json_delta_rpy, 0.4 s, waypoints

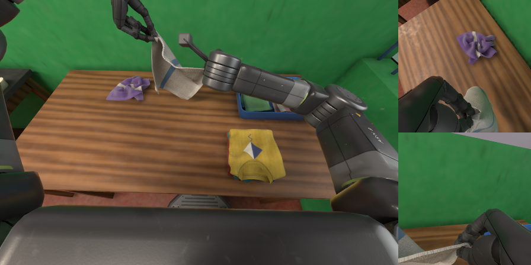R 526 -14 239, 44 34 -83, 83 -51 23, 0, tips 14 41 125, 24 50 125, 6 51 126, -10 43 56, -22 42 51. L 551 160 346, 15 -55 -82, 2 -83 56, 0, tips 14 -37 124, 24 -48 125, 6 -47 126, -10 -43 56, -22 -42 51. Base. Camera 81 2 567, 50 1 -87, 2 -100 0

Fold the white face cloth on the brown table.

{"right": {"position": {"x": -25.0, "y": -7.2, "z": 17.3}, "rotation": {"roll": -8.4, "pitch": 7.3, "yaw": 9.7}, "thumb": {"thumb_x": 5.7, "thumb_y": 37.2, "thumb_z": -19.8}, "index": {"index_x": -6.6, "index_y": -17.9, "index_z": -8.3}, "middle": {"middle_x": -2.5, "middle_y": -18.1, "middle_z": -10.8}, "ring": {"ring_x": -0.2, "ring_y": -0.4, "ring_z": 0.0}, "little": {"little_x": 0.7, "little_y": -0.9, "little_z": 0.7}}, "left": {"position": {"x": -31.8, "y": 20.8, "z": -22.5}, "rotation": {"roll": 2.9, "pitch": 2.5, "yaw": -5.5}, "thumb": {"thumb_x": 5.9, "thumb_y": -33.1, "thumb_z": -15.9}, "index": {"index_x": -6.1, "index_y": 17.1, "index_z": -8.0}, "middle": {"middle_x": -1.9, "middle_y": 16.1, "middle_z": -10.8}, "ring": {"ring_x": -0.2, "ring_y": 0.4, "ring_z": 0.2}, "little": {"little_x": 0.7, "little_y": 0.7, "little_z": 0.5}}, "base": {"forward": 0.0, "left": 0.3, "turn_left": 0.0}}
